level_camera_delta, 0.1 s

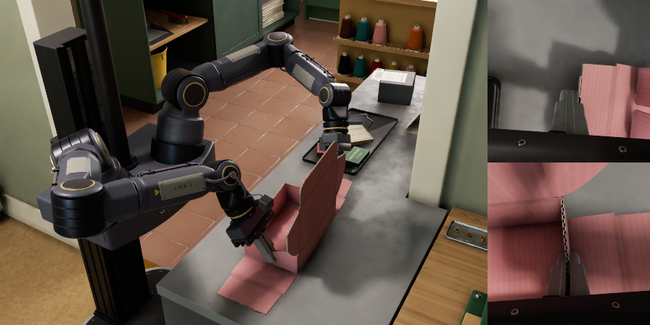R 26 856 924, 47 86 -19, -52 9 -85, 2. L 218 857 1222, 0 83 -56, -44 -50 -75, 0. Base. Camera 888, -2 55 84, 100 4 0

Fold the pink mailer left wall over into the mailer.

R502505501496500503498 L491472489494494491520 B500500500
